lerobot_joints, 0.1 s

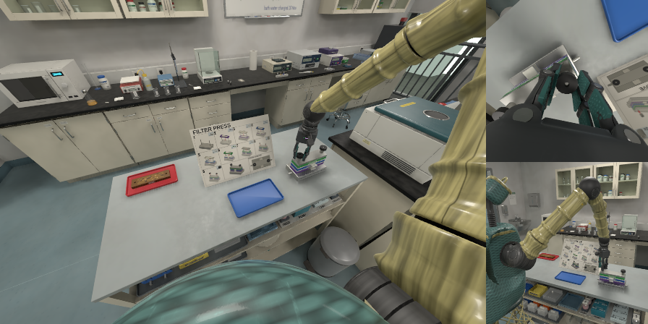R joints 147 32 -3 111 -40 -39 49, 656 -447 148, -1 1 -100, 60 80 0, 32. Torso joints 684. Base. Head -14 44. Camera 128 -21 687, 70 -17 -69, -24 -97 0
{"j1.pos": 147.5, "j2.pos": 31.5, "j3.pos": -3.4, "j4.pos": 110.6, "j5.pos": -39.9, "j6.pos": -39.2, "j7.pos": 48.7, "grip.pos": 29, "t1.pos": 684.4, "forward.pos": 0.0, "left.pos": 0.0, "turn_left.pos": 0.0, "pan.pos": -13.8, "tilt.pos": 44.0}

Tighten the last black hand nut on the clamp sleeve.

{"j1.pos": 146.7, "j2.pos": 25.8, "j3.pos": -7.3, "j4.pos": 110.4, "j5.pos": -29.9, "j6.pos": -35.6, "j7.pos": 68.9, "grip.pos": 20, "t1.pos": 684.9, "forward.pos": 0.0, "left.pos": 0.0, "turn_left.pos": 0.0, "pan.pos": -13.8, "tilt.pos": 44.0}
